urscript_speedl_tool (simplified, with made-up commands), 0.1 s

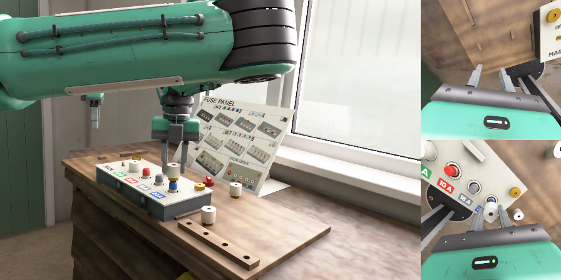R -70 239 753, 0 100 0, 100 0 8, 33. L -378 207 1084, 0 100 0, 25 0 -97, 40. Base. Camera 1145, 2 21 98, 100 -8 0

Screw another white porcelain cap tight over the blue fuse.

right: speedl(in_tool([0.007, 0.007, 0.020, 0.00, 0.00, 0.00]), a=5)
right: rq_move(255)
left: speedl(in_tool([0.000, 0.000, 0.000, 0.00, 0.00, 0.00]), a=5)
left: rq_move(161)
set_base([0.000, 0.000, 0.00])
